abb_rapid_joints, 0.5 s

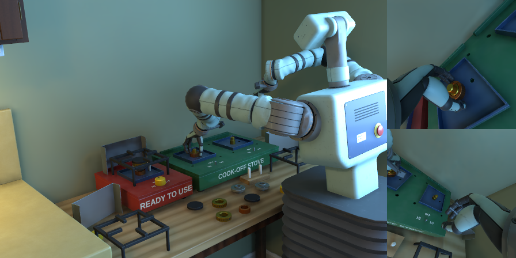R joints 108 55 -80 121 110 -117 147, 471 -101 270, 0 0 -100, 94 -34 0, 16, tips 12 25 104, 20 54 105, 5 53 105. L joints 100 39 -105 78 77 -59 102, 646 112 98, 1 0 -100, -99 -11 -1, 53, tips 13 -6 104, 19 -72 105, 5 -72 105. Torso joints 227. Base. Camera -732 1233 724, 74 -61 -28, -64 -77 -4
T_ROB_R: MoveAbsJ [108.3,55.1,-79.5,121.1,110.2,-116.8,147.4], vmax, fine, tool0;
T_ROB_R: g_MoveTo 16.2;
T_ROB_R: Set_thumb [12.4,24.7,104.5];
T_ROB_R: Set_index [20.2,53.8,105.3];
T_ROB_R: Set_middle [5.3,53.4,105.2];
T_ROB_L: MoveAbsJ [99.8,39.2,-105.1,78.1,77.0,-59.1,101.6], vmax, fine, tool0;
T_ROB_L: g_MoveTo 53.1;
T_ROB_L: Set_thumb [12.7,-6.2,104.2];
T_ROB_L: Set_index [19.4,-72.2,105.3];
T_ROB_L: Set_middle [5.1,-71.7,105.5];
Set_torso [226.5];
Set_base [0.0,0.0,0.0];

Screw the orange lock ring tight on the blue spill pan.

T_ROB_R: MoveAbsJ [108.4,55.1,-79.5,121.1,110.3,-116.8,147.5], vmax, fine, tool0;
T_ROB_R: g_MoveTo 16.1;
T_ROB_R: Set_thumb [12.5,24.2,104.7];
T_ROB_R: Set_index [20.2,54.1,105.5];
T_ROB_R: Set_middle [5.2,53.0,105.4];
T_ROB_L: MoveAbsJ [101.5,31.6,-106.4,71.3,87.9,-77.2,125.4], vmax, fine, tool0;
T_ROB_L: g_MoveTo 52.7;
T_ROB_L: Set_thumb [12.6,-6.5,104.2];
T_ROB_L: Set_index [19.4,-72.0,105.3];
T_ROB_L: Set_middle [5.2,-71.6,105.5];
Set_base [0.2,-0.1,0.0];
